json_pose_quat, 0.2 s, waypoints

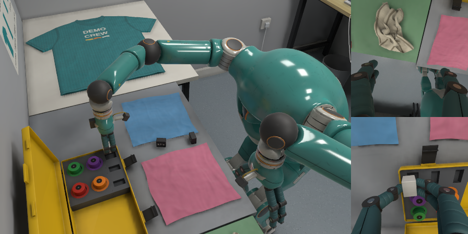R 657 -158 860, 5 0 -100, 12 99 1, 23, tips 0 -20 145, 12 19 146, -12 20 146. L 415 312 1012, 0 0 -100, 0 -100 0, 126, tips 0 75 145, 12 -74 147, -12 -74 147. Base. Camera 790 581 1689, -34 -63 -70, -88 48 0
{"right": {"position": [0.657, -0.158, 0.860], "rotation": [0.026, 0.061, 0.998, 0.001], "gripper": 0.023, "thumb": [0.000, -0.020, 0.145], "index": [0.012, 0.019, 0.146], "middle": [-0.012, 0.020, 0.146]}, "left": {"position": [0.415, 0.312, 1.012], "rotation": [0.000, -1.000, 0.000, 0.000], "gripper": 0.126, "thumb": [0.000, 0.075, 0.145], "index": [0.012, -0.074, 0.147], "middle": [-0.012, -0.074, 0.147]}, "base": [0.000, 0.000, 0.000]}

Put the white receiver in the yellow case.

{"right": {"position": [0.658, -0.154, 0.855], "rotation": [0.027, 0.060, 0.998, 0.002], "gripper": 0.008, "thumb": [0.000, -0.006, 0.139], "index": [0.012, 0.008, 0.143], "middle": [-0.012, 0.010, 0.142]}}
